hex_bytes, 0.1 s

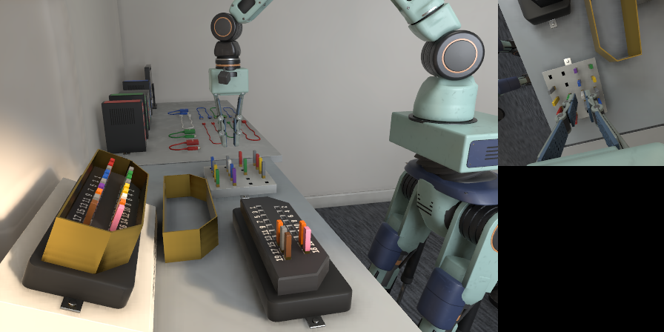R -53 257 1022, 0 100 -1, -98 0 -20, 20. Base. Camera 394, 0 31 95, 100 1 0

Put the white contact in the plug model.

7BB8048BB800800800DB0800800800
